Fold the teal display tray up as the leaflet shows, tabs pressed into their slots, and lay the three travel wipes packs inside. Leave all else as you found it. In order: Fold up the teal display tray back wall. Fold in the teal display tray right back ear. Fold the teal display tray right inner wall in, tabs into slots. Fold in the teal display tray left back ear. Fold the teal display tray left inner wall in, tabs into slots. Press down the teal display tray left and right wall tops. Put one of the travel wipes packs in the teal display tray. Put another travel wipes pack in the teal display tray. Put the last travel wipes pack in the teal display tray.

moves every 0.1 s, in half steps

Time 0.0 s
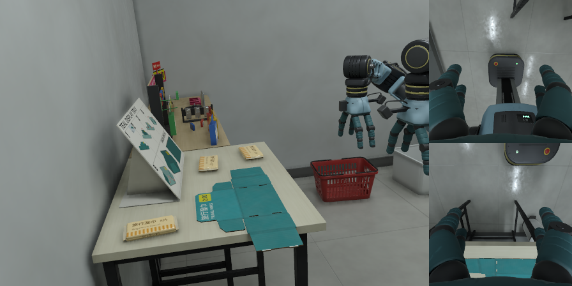C518 R602596518500600500512500401112t519434631i519566631m481566631r481434631e651561574 L604581435500600500488500599112t519566631i519434631m481434631r481566631e656541381

R502498498 L502500498
R502496498 L502496498
R502490498e498490500 L502490498e498490500
R502478500e500480500 L502478498e498480500
R502466500e500466500 L502466500e498466500
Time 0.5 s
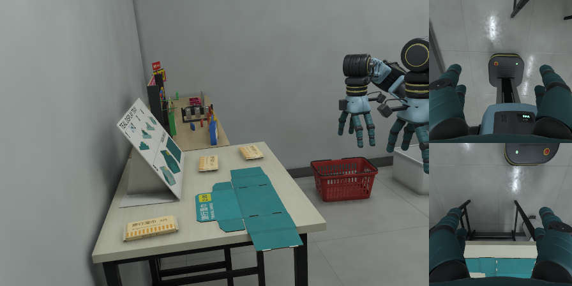C518 R602595518500600500512500401112t519434631i519566631m481566631r481434631e651559574 L604581435500600500488500599112t519566631i519434631m481434631r481566631e656540381

R504454500e500456500 L504456500e498456500
R502444498e498446498 L504444500e500448502
R502434498e498442496 L502436498e500444504
R502434498e498442496 L502434498e500444504
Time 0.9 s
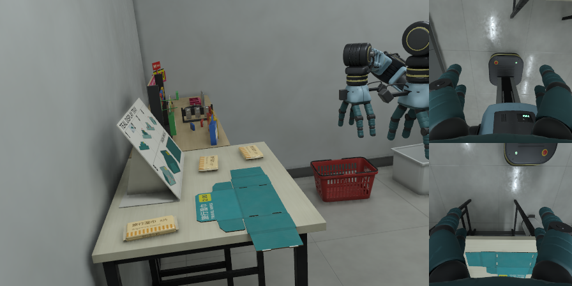C518 R602586518500600500512500401112t519434631i519566631m481566631r481434631e651551574 L604571435500600500488500599112t519566631i519434631m481434631r481566631e656532381

R502440498e500444498 L502440498e498446502
R502444498e500446498 L502444498e498448500
R502446498e500446498 L502446498e498448500
R502444500e500446498 L502444498e498448500
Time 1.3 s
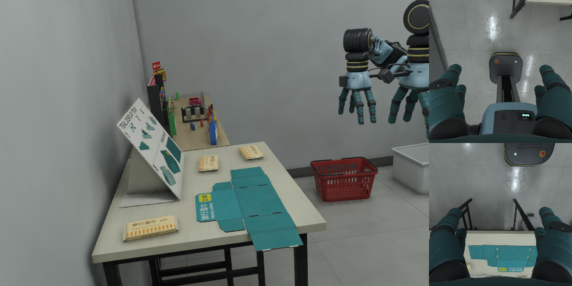C518 R602576518500600500512500401112t519434631i519566631m481566631r481434631e651542573 L604562435500600500488500599112t519566631i519434631m481434631r481566631e656523381

R502446500e498446500 L502446498e498448500
R502444500e498446500 L502444498e498446500
R502444498e498444500 L502444498e498444500
R502442498e498442498 L502442500e500444502
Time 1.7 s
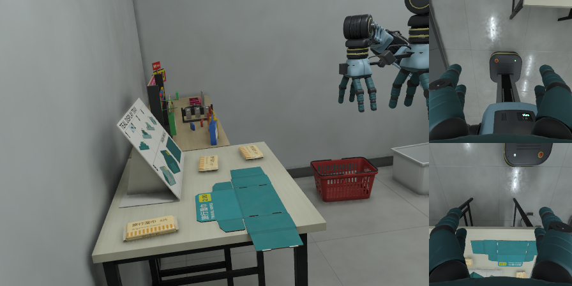C518 R602567518500600500512500401112t519434631i519566631m481566631r481434631e651533573 L604552435500600500488500599112t519566631i519434631m481434631r481566631e656514381

R504444498e500444500 L504446500e500446500
R504444498e500446498 L504444498e500446500
R504448498e498448500 L504448498e498448500
R502446498e498446500 L502446498e498448500
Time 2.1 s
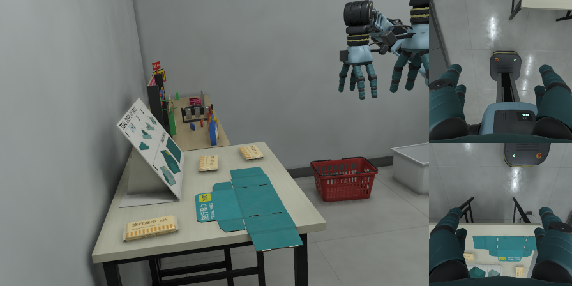C518 R602558518500600500512500401112t519434631i519566631m481566631r481434631e651523573 L604543435500600500488500599112t519566631i519434631m481434631r481566631e656504381

R502446498e498446500 L502448498e498448500
R502446498e498446500 L502446498e498446500
R502446498e500444500 L502446498e498446500
R502444500e500444498 L504442498e498446502
